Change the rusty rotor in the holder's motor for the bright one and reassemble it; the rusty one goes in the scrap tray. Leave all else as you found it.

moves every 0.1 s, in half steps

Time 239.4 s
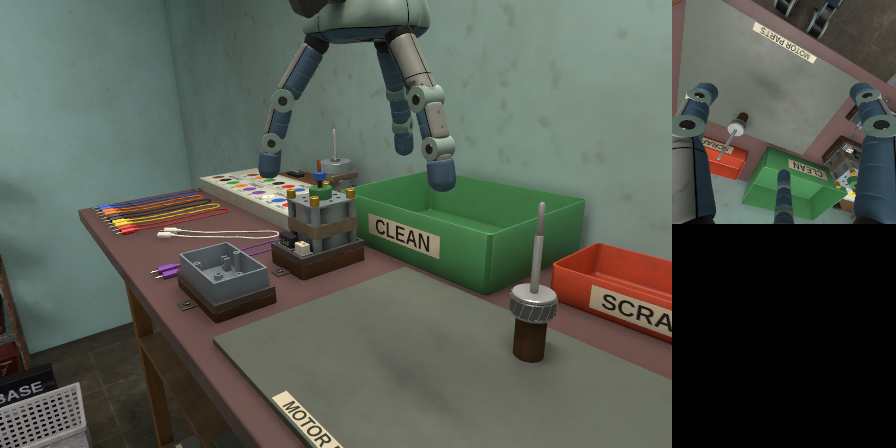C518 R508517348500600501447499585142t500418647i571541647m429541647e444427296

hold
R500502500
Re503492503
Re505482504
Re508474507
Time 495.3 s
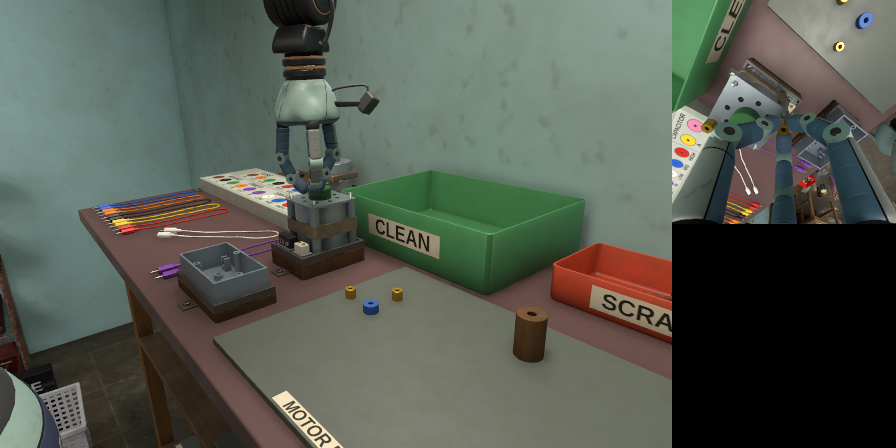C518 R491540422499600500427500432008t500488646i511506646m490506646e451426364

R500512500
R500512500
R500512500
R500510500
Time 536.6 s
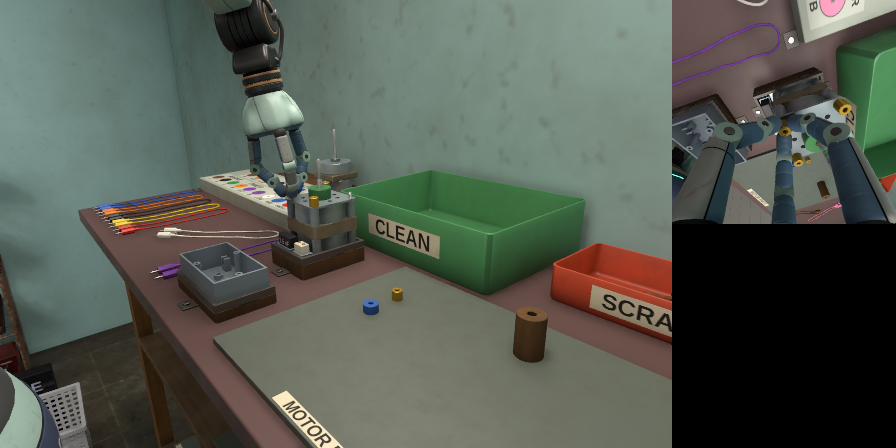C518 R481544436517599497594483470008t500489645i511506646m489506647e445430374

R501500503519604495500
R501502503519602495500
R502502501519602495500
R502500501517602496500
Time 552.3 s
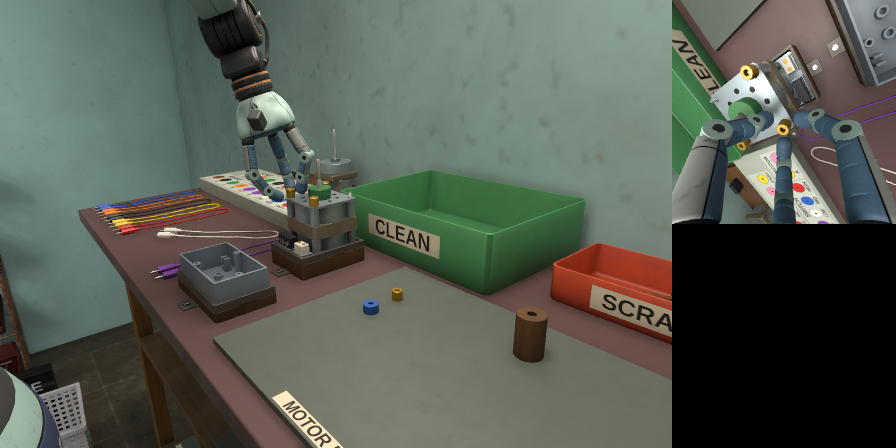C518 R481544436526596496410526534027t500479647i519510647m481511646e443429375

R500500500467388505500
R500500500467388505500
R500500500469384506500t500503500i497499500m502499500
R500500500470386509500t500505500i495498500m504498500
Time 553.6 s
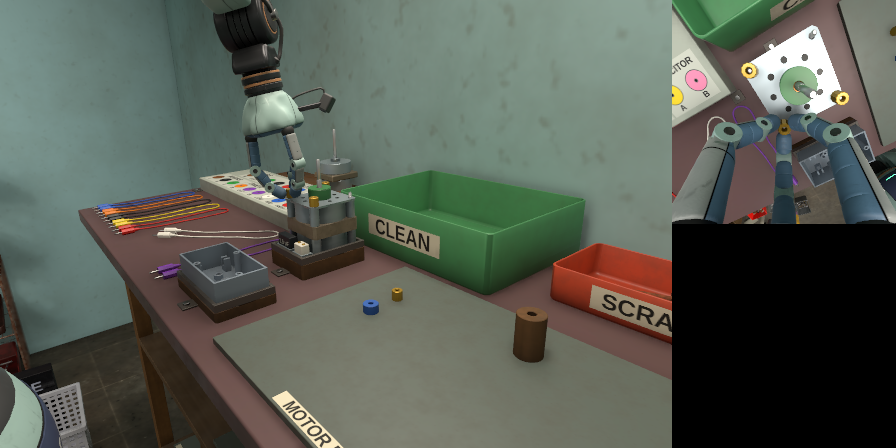C518 R481544436517598497462504408011t500487647i511507647m488507646e445429374

R500500500514580497500
R498500499519610495500m508495496
R498500499519614495500t500509496i488493493m509495495
R498500499521618496500t500510495i486493492m510494494
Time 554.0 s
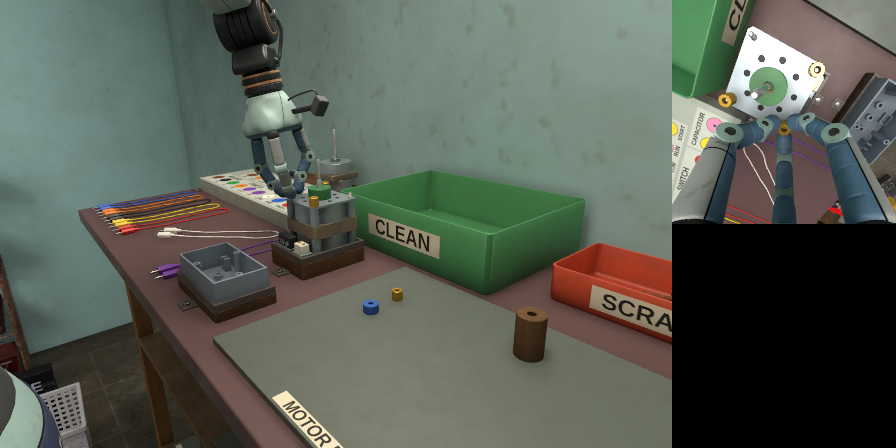C518 R481544436517598497411514456009t500487647i511505647m490506646e445429374

R501500498521618496500t500511495i485493492
R500498500521618496500t500512494i486494492m510493494
R498498499519614495500i486495493
R500500500519616495500
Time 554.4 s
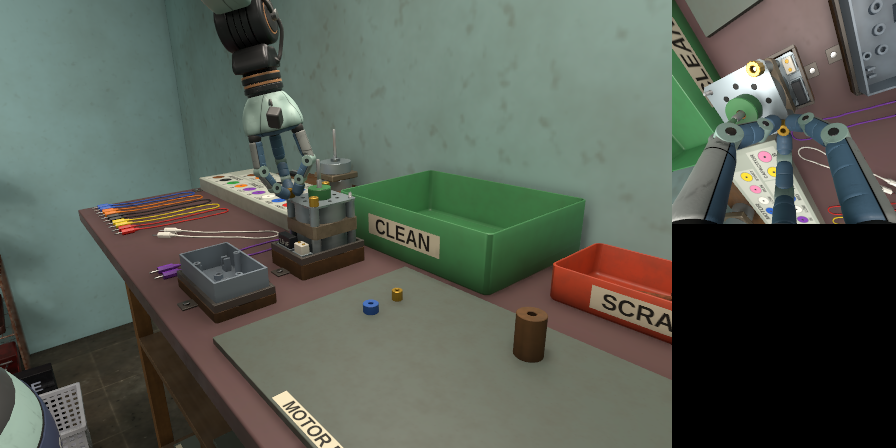C518 R481544435517598497411517542008t500488647i510504646m489507646e445429374

R500500500521616496500
R500500500521616496500
R500500500519614495500
R500500500519618495500t500510495m512491492
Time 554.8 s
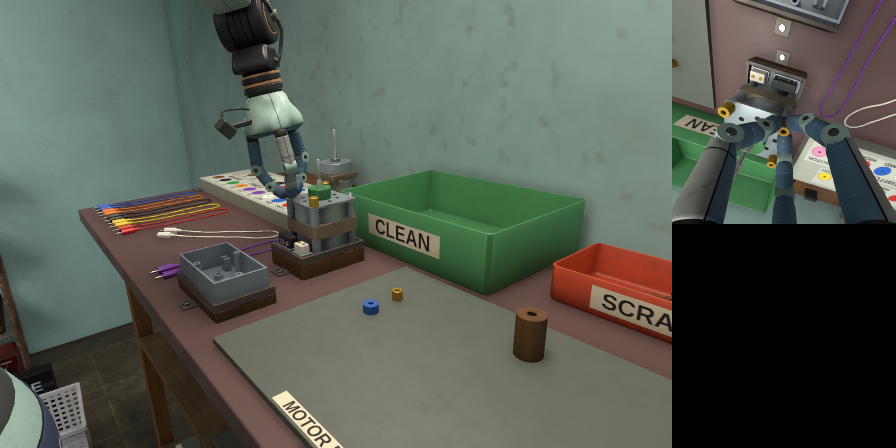C518 R481544435517599497475507597008t500489646i510505646m489508647e445429374

R500500500522616494500
R500500500522618494500
R500500500521616496500
R500500500521618496500i486496493m512490492
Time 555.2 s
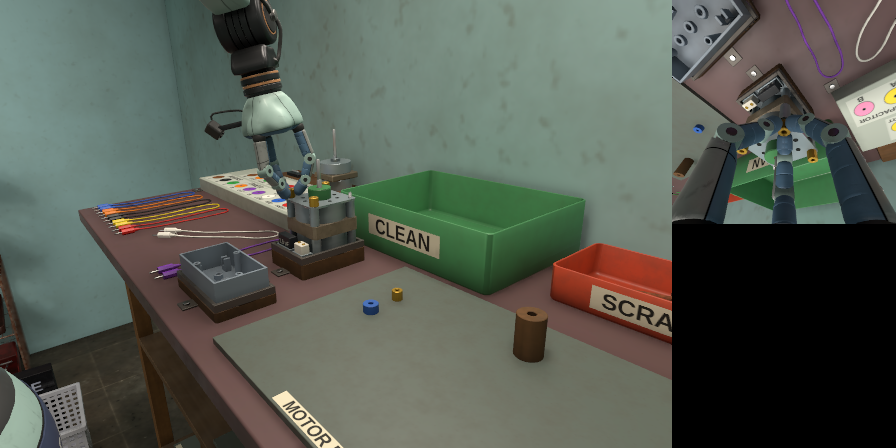C518 R481544436517599497558492581008t500489646i510505646m488508647e445429374

R500500500519616495500
R501500498519616495500
R501498498521616496500
R501498498522618494500
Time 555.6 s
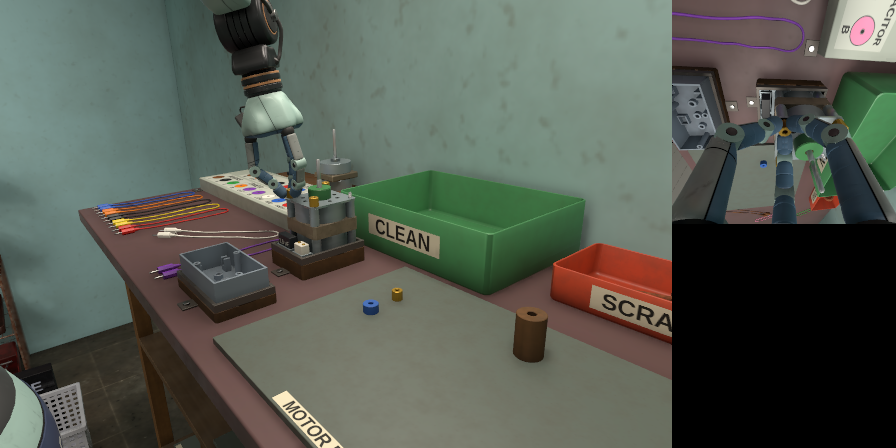C518 R481544436517599497598484506008t500490646i510506647m488508647e445429374

R501500498519616495500t500508496m512489491
R499500497519616495500
R499500497519616495500
R499500497521616496500
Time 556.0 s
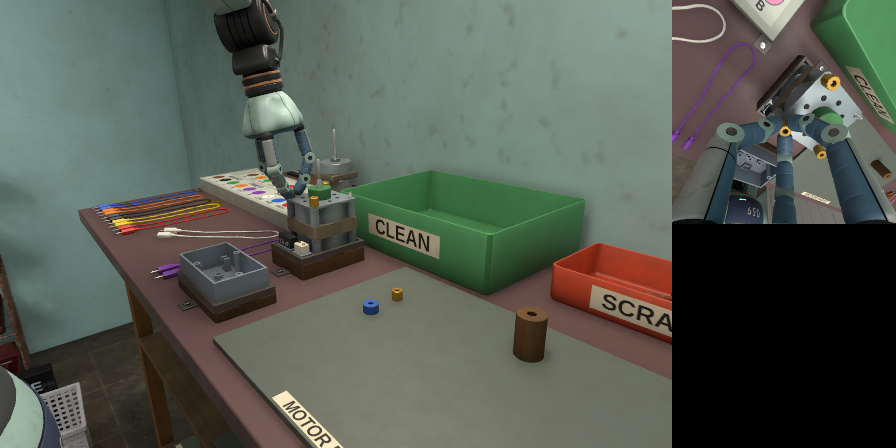C518 R481544436517599497567486427008t500489646i510506647m489507646e445429374

R499500497519614495500i485496492m511489492
R498500499517596496500
R498500499512568497500t500508496i486496493m510491493
R496498498506534496500t500504498i493499497m505496497
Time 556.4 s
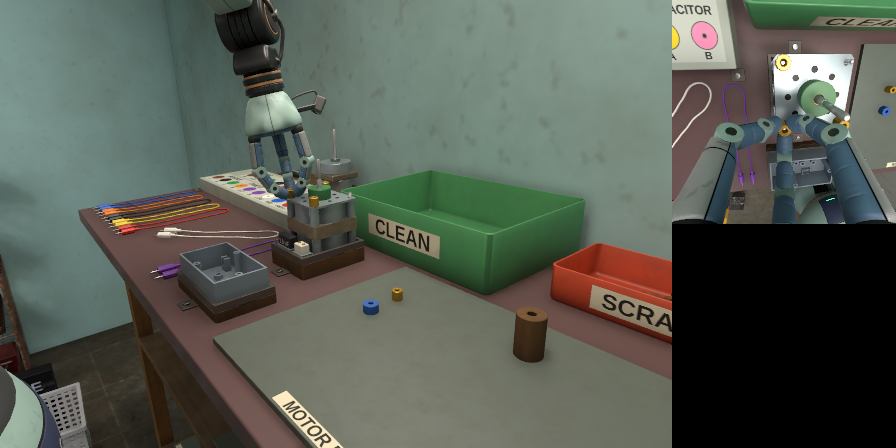C518 R481544436517599498504497400008t500489646i510506647m489507646e445429374

R496500498500506496500t500499500i501500500m500501500
R496500498489466491500t500498500i502501500m498501500
R496500498479424489500t500496500i504502500m496502500
R496500500473396492500t500492500i508505499m492504500
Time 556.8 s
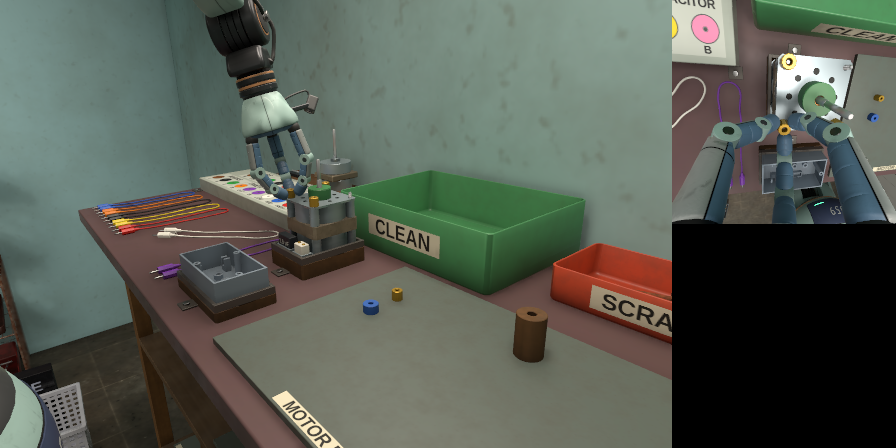C518 R481544436524597496526489404013t500486647i513507648m487508646e443429375

R497500501470388500500t500492500i507505499m494503501
R500500500470388504500t500495500i504503499
R500500500469386506500
R500500500469386506500
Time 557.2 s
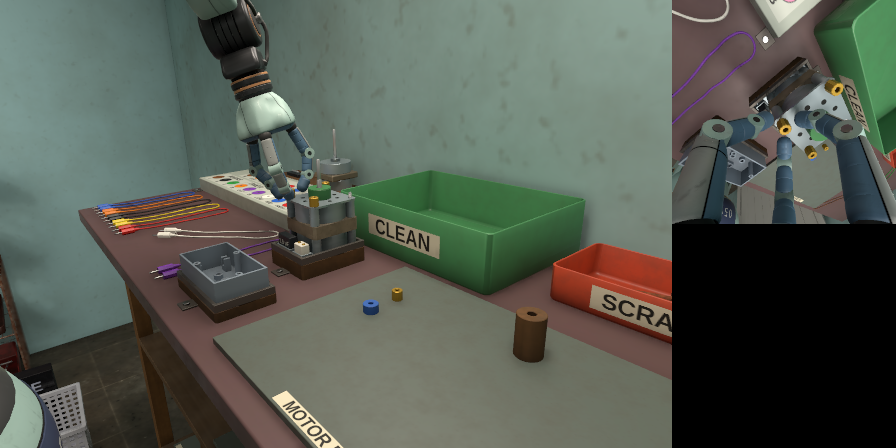C518 R481544435526596496588474459027t500479646i519511647m482511647e443429375

R500500500469386506500
R500500500467386505500
R500500500467386505500
R500500500469386506500
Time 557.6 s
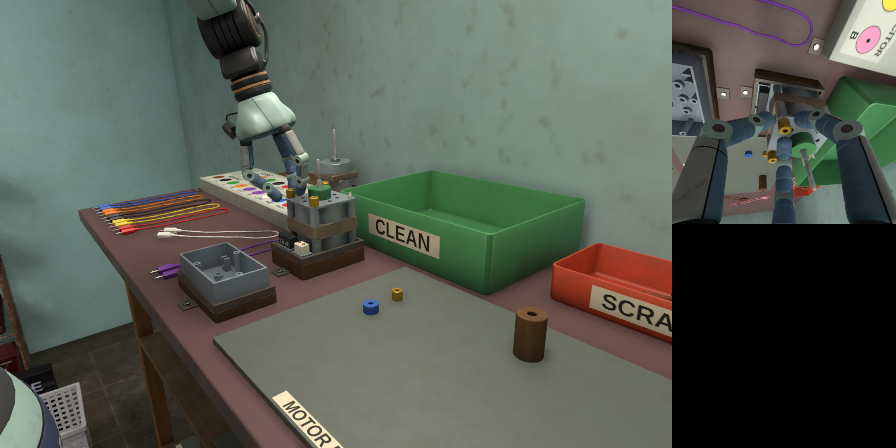C518 R481544435527596496587478544027t500479646i519511646m482511647e442429375

R500500500468386508500
R500500500469388506500
R500500500469388506500
R500500500467388505500
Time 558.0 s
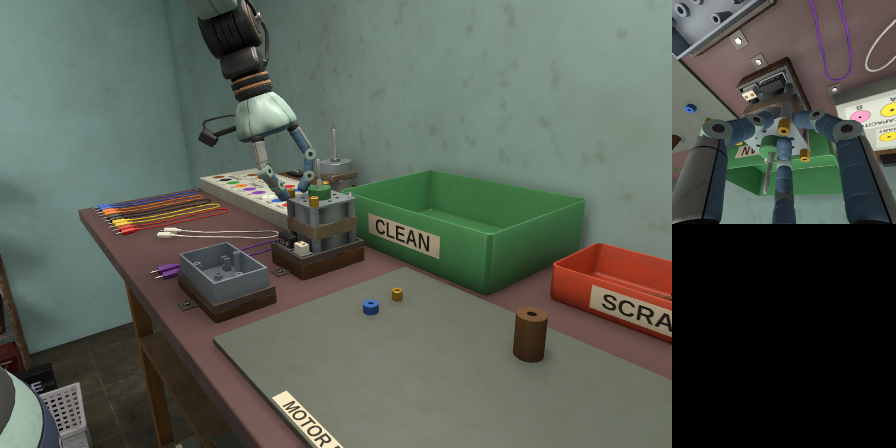C518 R481544435526596496523498597027t500479646i519511646m482511647e443429375

R500500500467384505500
R500500500469384506500
R500500500469388506500
R500500500467384505500
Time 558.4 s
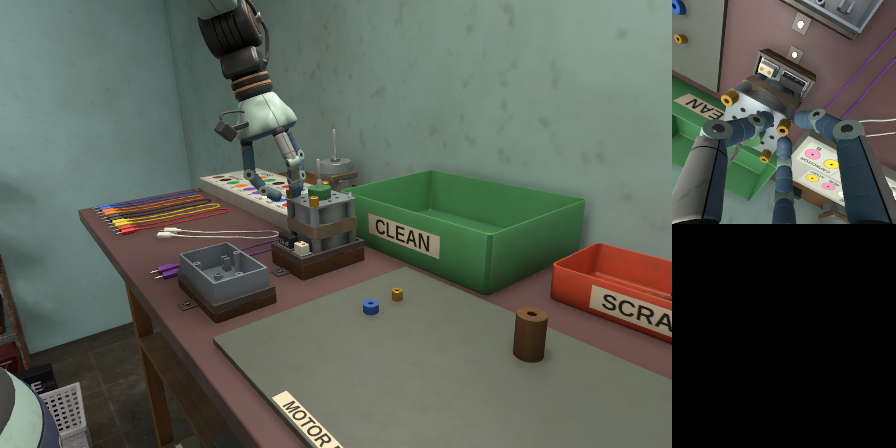C518 R481544435526596496442519579027t500479646i519511646m482511647e443429375

R500500500467384505500
R500500500469388506500
R500500500469386506500
R500500500469386506500
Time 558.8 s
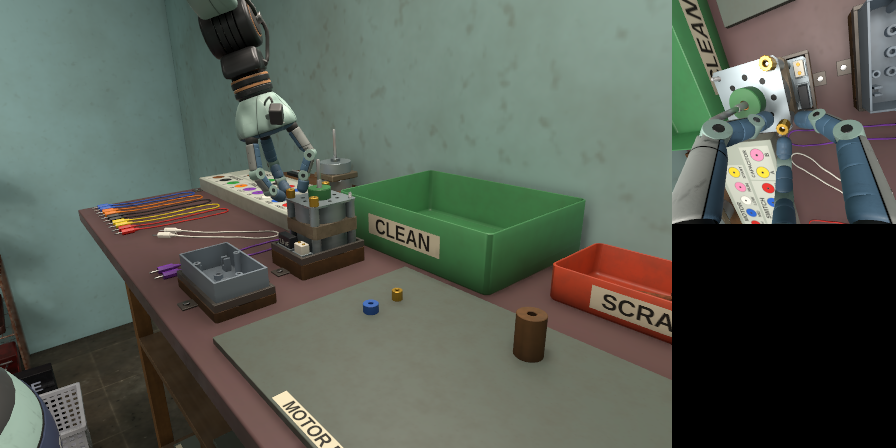C518 R481544435526596496404526503027t500479646i519511646m482511647e443429375

R500500500467384505500t500502500i498499500m502498500
R502500501471388507500t500505500i496498500m505497500
R502500501473388512500
R503500499478406515500t500505500i496498500m505497500
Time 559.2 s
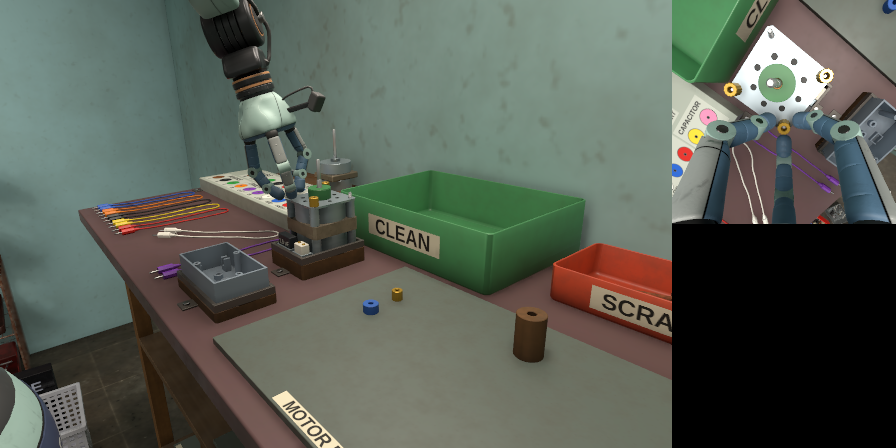C518 R481544436524597496436513424020t500483647i516509647m485509647e443429374

R503500499488434517500t500505500i496498500m505497500
R500500500494464513500t500505500i496498500m505497500
Rt500505500i496498500m505497500
Rt500500499i496497500m501499499
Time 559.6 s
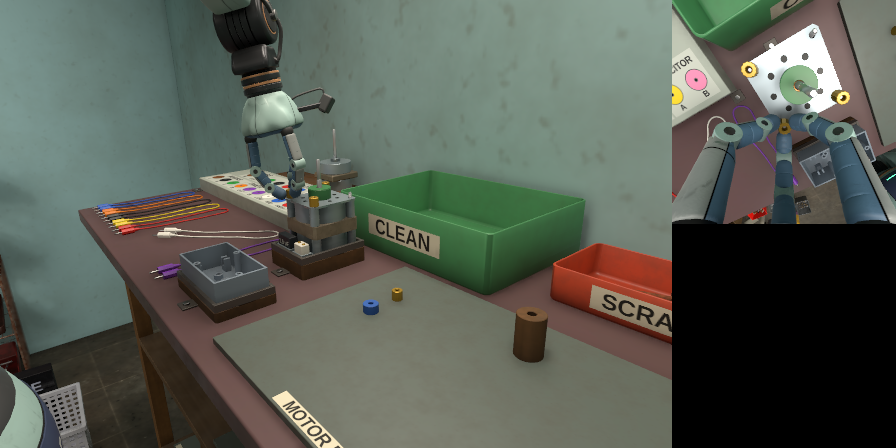C518 R481544436517598497462504408011t500487647i513507647m489506648e445429374

R500500500500500500500t500503498i496498498m505497497
Rt500507496i492495495m509495494
Ri491495494m510494494
R500500500507534499500m509495495
R500498500514582497500
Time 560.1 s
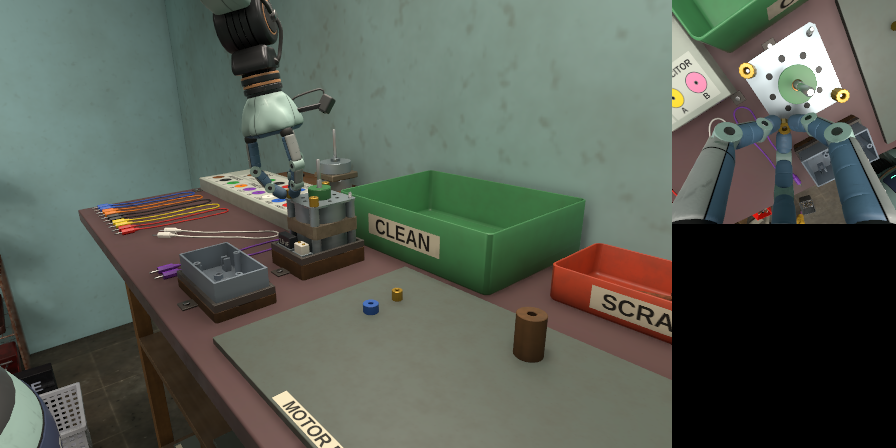C518 R481545436517599497453506412009t500488646i512506646m490506646e445429374

R502498501519608497500t500507497
R502498501519614495500t500508497i490495495m510494495
R500498500519616495500t500509496i489494494m511493494
R500498500521618496500t500510495i488494493m512492493
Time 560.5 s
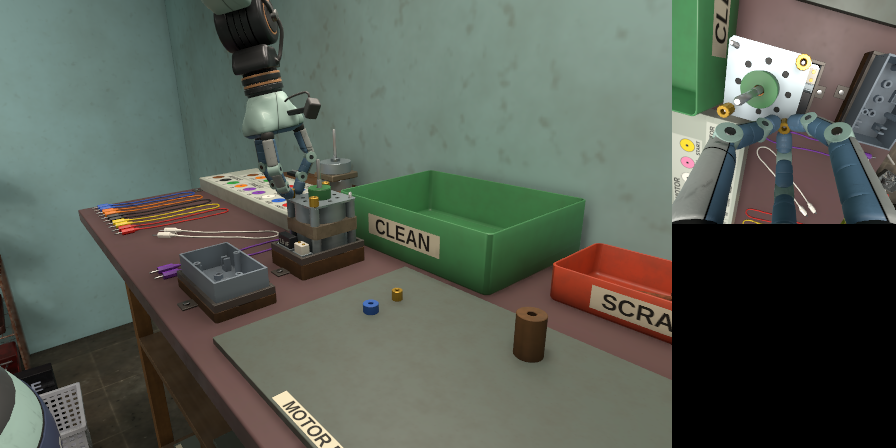C518 R481544436517599497404516476009t500487647i512506646m490506647e445429374

R501498498521618496500
R501498498519614495500
R501498498519618495500i489495494
R501498498521618496500
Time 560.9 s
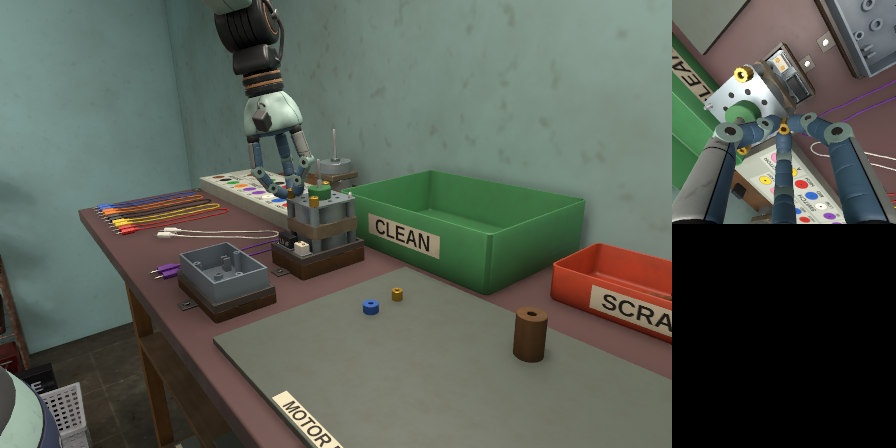C518 R481544436517599497421515560008t500488647i511506646m490506647e445429374

R501498498521618496500
R500498500519618495500
R500498500519618495500
R498498499522616494500
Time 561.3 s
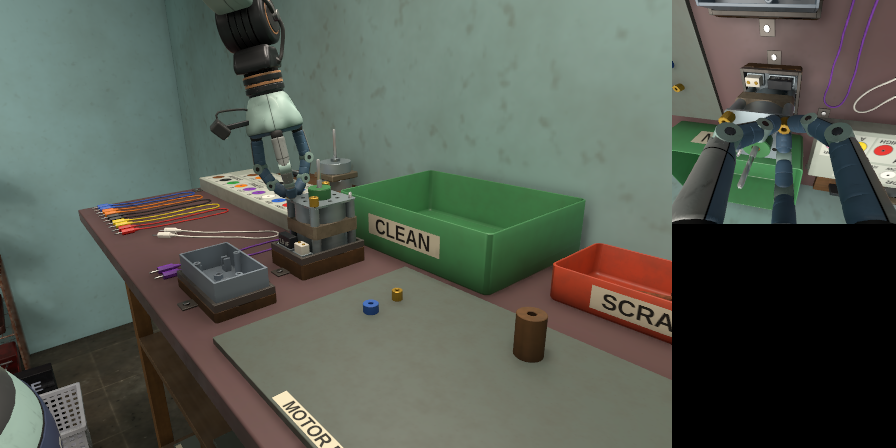C518 R482544436517599497497504600008t500488646i511506646m490506647e445430374

R498498499522616494500
R498498499521616496500
R500498500521616496500
R500498500519616495500
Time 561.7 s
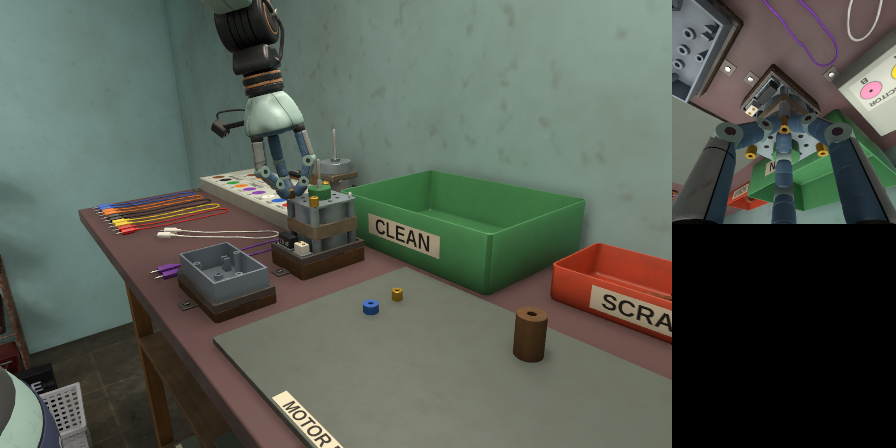C518 R481544435517598497574489566008t500488646i511507646m490506647e445429374

R498498499521616496500
R498500499521616496500
R500498500521618496500
R499498502519618495500
